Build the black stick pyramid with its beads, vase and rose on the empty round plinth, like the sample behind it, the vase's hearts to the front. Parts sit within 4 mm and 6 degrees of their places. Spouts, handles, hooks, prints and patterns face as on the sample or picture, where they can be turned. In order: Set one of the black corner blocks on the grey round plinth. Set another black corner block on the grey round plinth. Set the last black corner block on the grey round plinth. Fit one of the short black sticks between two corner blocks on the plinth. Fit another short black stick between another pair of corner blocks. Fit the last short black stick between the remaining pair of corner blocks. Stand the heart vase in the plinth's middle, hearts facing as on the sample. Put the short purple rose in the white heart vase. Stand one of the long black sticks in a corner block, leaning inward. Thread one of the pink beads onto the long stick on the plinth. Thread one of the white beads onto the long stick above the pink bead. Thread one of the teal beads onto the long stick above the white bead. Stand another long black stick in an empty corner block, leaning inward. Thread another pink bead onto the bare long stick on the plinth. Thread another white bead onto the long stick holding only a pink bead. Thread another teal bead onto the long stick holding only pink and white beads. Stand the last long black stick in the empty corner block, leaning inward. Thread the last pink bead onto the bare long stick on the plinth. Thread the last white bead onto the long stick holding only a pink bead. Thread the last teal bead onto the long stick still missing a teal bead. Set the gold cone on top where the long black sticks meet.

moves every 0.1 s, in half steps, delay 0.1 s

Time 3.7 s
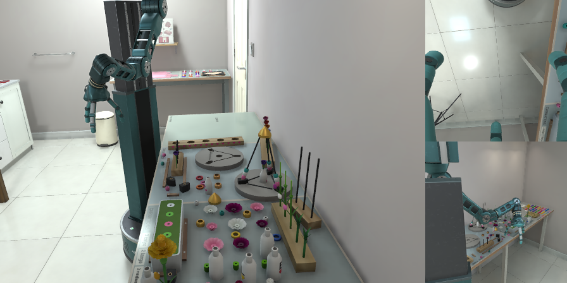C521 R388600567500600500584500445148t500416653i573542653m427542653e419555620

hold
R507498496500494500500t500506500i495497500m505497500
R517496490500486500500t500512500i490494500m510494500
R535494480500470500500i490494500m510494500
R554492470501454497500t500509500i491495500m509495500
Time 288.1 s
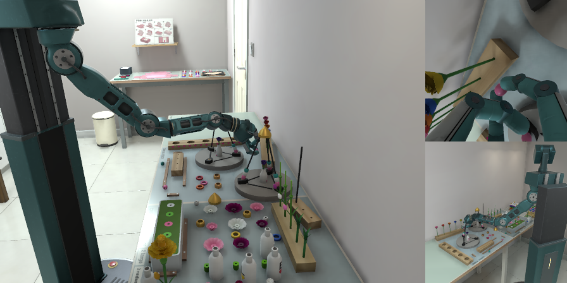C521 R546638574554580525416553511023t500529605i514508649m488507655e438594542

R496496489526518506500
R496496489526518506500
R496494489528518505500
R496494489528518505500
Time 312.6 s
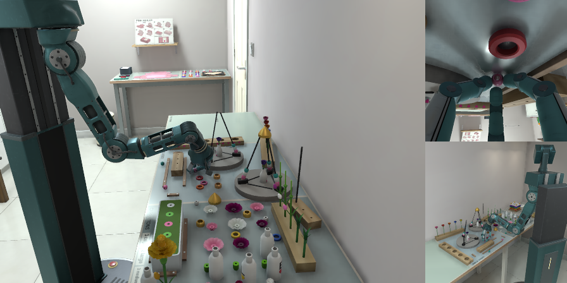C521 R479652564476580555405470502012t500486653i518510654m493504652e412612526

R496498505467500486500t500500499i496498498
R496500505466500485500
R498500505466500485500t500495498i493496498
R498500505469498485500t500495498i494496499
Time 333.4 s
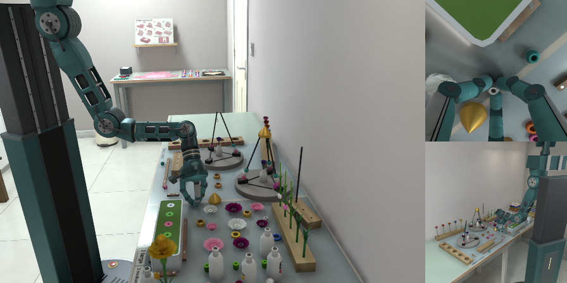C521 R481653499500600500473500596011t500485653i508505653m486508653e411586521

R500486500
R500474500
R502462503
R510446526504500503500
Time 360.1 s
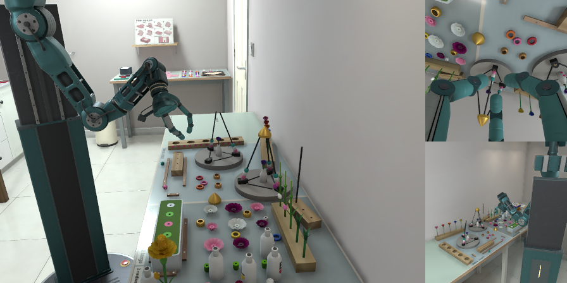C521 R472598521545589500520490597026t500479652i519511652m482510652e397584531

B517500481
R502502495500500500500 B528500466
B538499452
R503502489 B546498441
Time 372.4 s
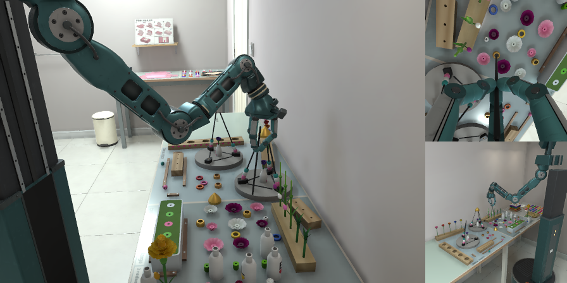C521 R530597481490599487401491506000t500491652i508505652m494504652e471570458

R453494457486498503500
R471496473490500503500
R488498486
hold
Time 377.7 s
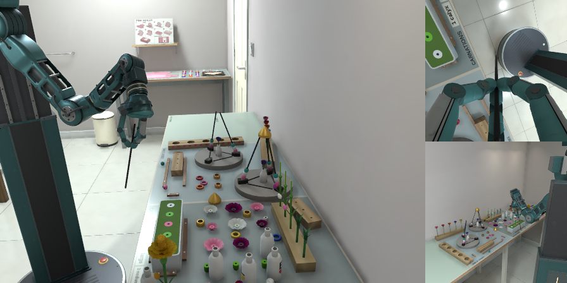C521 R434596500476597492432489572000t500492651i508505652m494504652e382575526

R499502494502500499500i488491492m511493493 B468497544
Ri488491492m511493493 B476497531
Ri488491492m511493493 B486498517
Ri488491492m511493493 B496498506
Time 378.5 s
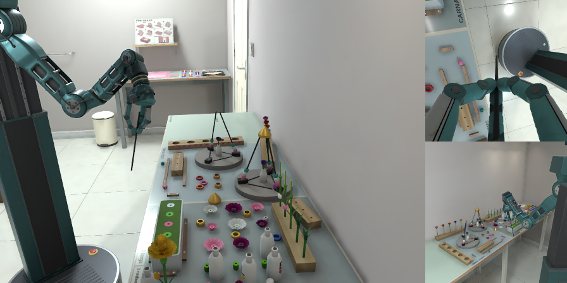C521 R433596529479597488421490560000t500491652i508505652m494504652e377576547

Ri488491492m511493493 B541501565
Ri488491492m511493493 B546502573
R504502500i488491492m511493493 B551503579
Ri488491492m511493493 B553504583
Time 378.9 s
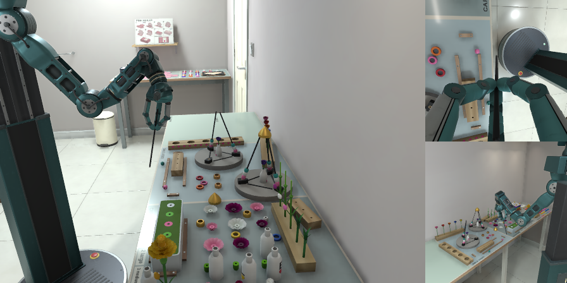C521 R449596538481597485412489546000t500491652i508505652m494504652e391575546

Ri488491492m511493493 B554504582
Ri488491492m511493493 B552504579
Ri488491492m511493493 B549504574
Ri488491492m511493493 B544504567
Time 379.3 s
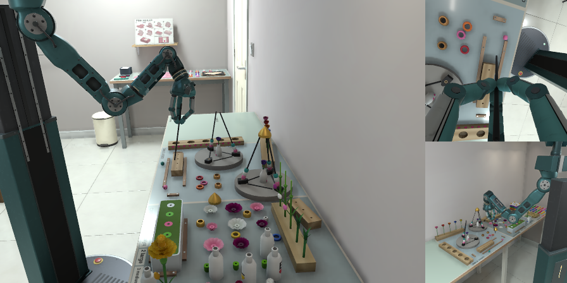C521 R470596554484597481404489525000t500491652i508505652m494504652e411575550

R497498502i488491492m511493493 B537503555
Ri488491492m511493493 B529502542
Ri488491492m511493493 B520502529
Ri488491492m511493493 B511501516
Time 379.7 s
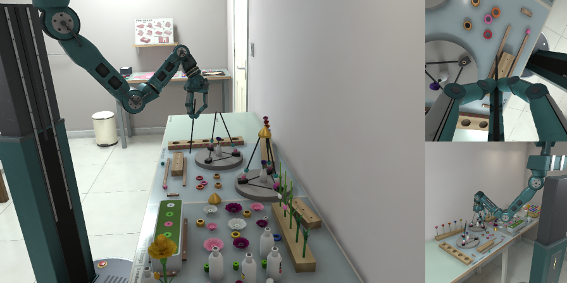C521 R481596570487597479401489508000t500491652i508505652m494504652e424575555

R496498497i488491492m511493493
Ri488491492m510493493
Ri488491492m510493493
Ri488491492m510493493
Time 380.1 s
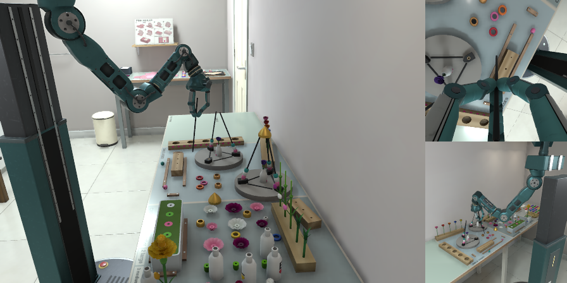C521 R482596573488597478401489505000t500491652i508505652m494504652e426575556

R502500499500502500500i488491492m511493493
Ri488491492m511493493
Ri488491492m511493493
Ri488491492m510493493
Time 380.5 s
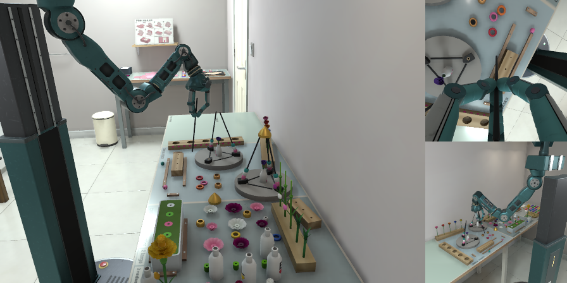C521 R482596572488597479401489506000t500492652i508505652m494504652e426575556

Ri488491492m510493493
Ri488491492m510493493 B500500500
R509508504498500501500i488491492m510493493
R521518509497500502500i488491492m510493493
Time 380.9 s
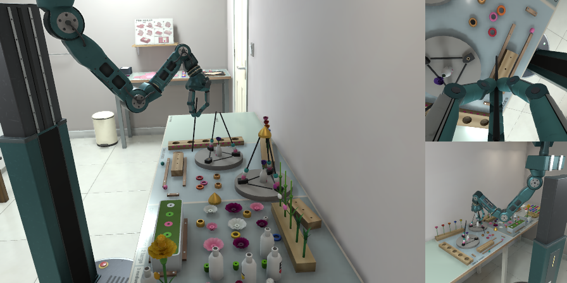C521 R482596572488597479401489506000t500492652i508505652m494504652e426575556

R538534518493502504500i488491492m510492493
R557552528490502506500i488491492m510492494
R556552530491502505500i488491492m510493494
R541540523495502503500i488491492m510492494
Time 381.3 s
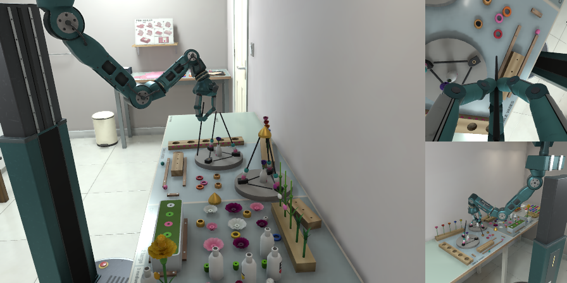C521 R490603576485595473401486508000t500492652i508505652m494504652e431571559

R523522512497500502500i489491492m511492493
Ri489491492m511492493
R500500500i488490492m511492493
Ri488490492m510492493
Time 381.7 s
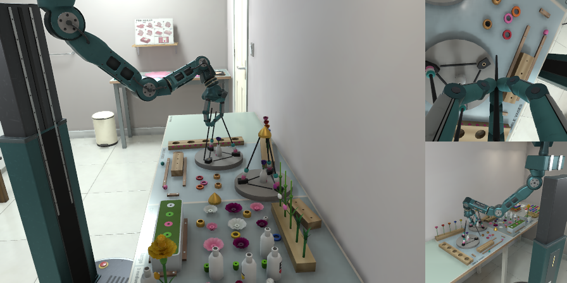C521 R496609579482594470402484509000t500492652i508505652m494504652e435566562

Ri488490492m510492493
R506500506i488490492m510492493
R511500515i488490492m510492493
R515500523503502501500i488490492m510492493
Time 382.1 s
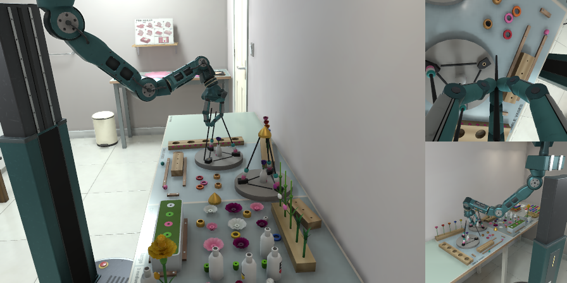C521 R496609579483594470402485509000t500492652i508505652m494504652e435566562

R518500529i488490492m510492493
R522500531i488490492m510492493
R521500529501500502500i488490491m510492493
R514502522i488490491m510492493
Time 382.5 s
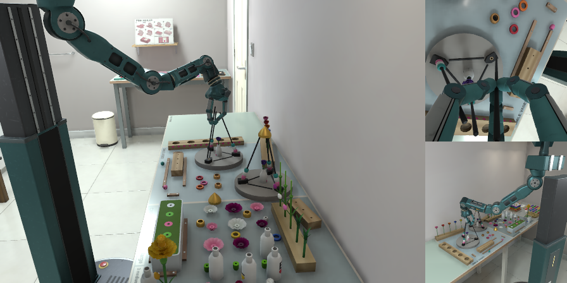C521 R500609585482594471402484510000t500492652i508505652m494504652e439560566

R507506508i488490492m510492493
R500506500i489490492m510492493
Ri489490492m510492493
Ri489490492m510492493
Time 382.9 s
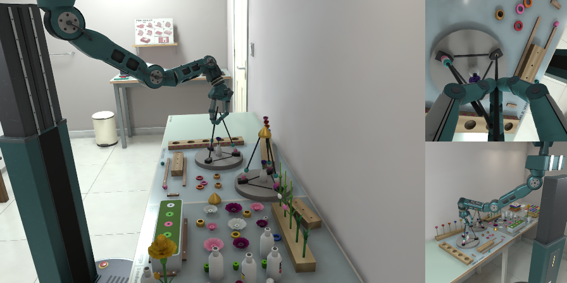C521 R502610588481594472402483510000t500492652i508505652m494504652e442556568

Ri489490492m510492493
Ri489490492m510492493
R500502500i489490492m510492493
R499504498i489490492m510492493
R498504497i489490492m510492493
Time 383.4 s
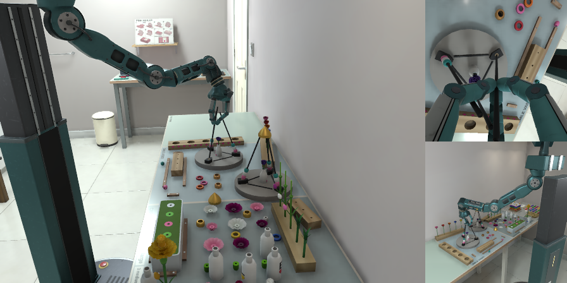C521 R502610588481594472402483510000t500492652i508505652m494504652e441556568

R500506496i489490492m510492493
R499506498t500510494i489490492m510492493
R499506498i489490492m510492493
R499506498i489490492m510492493
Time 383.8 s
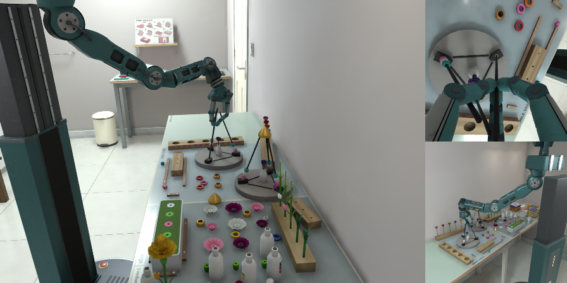C521 R502612587481594472402483510000t500492652i508505652m494504652e441557568

R498508497i489490492m510492493
R498508497i489490492m510492493
Ri489490492m510492493
Ri489490492m510492493
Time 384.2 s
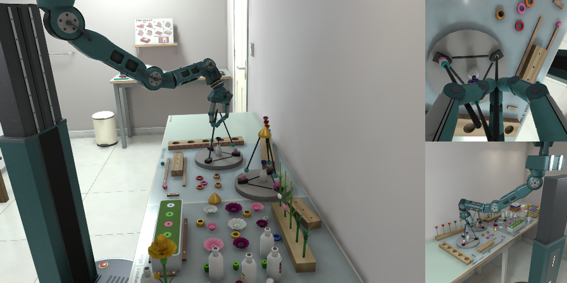C521 R502613587481594472402483510000t500492651i508505652m494504652e441557568

Ri489490492m510492493
Ri489490492m510492493
R497504499i489490492m510492494
Ri489490492m510492494
R498506497i489490492m510492493
R498510497i489490492m510492493
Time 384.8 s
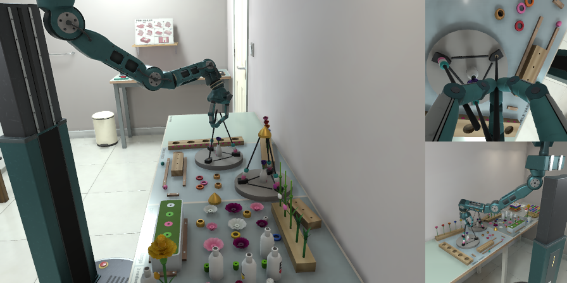C521 R501613587481594472402483510000t500492651i508505652m494504652e441558567

R497510495i489490492m510492493
R498508497i489490492m510492493
Ri489490492m510492493
R499504498t500510495i489490492m510492493
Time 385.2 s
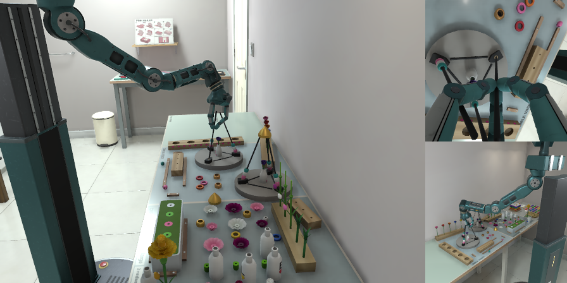C521 R501615586481594472402483510000t500492651i508505652m494504652e440559567

Ri489490492m510492493
Ri489490492m510492493
Ri489490492m510492493
Ri489490492m510492493
R501504497i489490492m510492493
R501508497i489490492m510492493
R499508498i489490492m510492493
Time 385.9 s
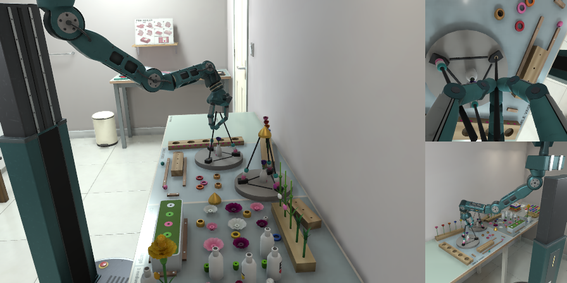C521 R501615586481594472402483510000t500492652i508505652m494504652e440559567

R499506498i489490492m510492493
Ri489490492m510492493
Ri489490492m510492493
Ri489490492m510492494
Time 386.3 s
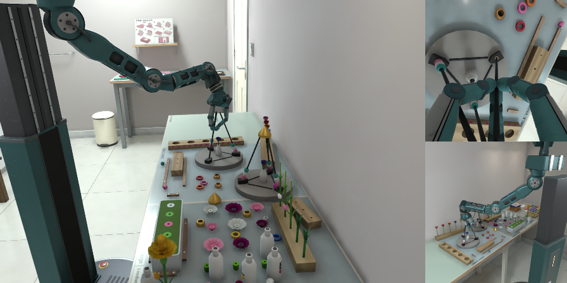C521 R501616586481594472402483510000t500492652i508505652m494504652e440559567

Ri489490492m510493494
Rt500505498i495495497m505496497
Rt500499500i500500501m500500499
Ri501501500m499500500
Rt500498500i501501500m499501500
Rt500498500i502501499m498501500
Rt500497500i503502500m497502500
Rt500494500i505503500m493504500
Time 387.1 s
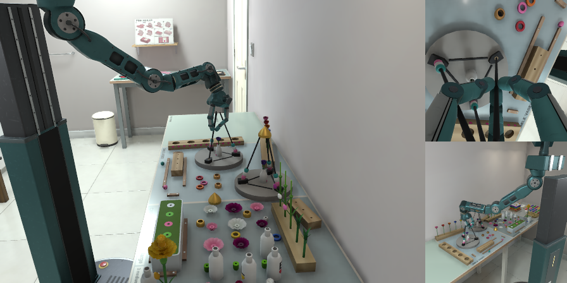C521 R501616586481594472402483510005t500488652i510506652m492505652e440559566

hold
hold
hold
hold
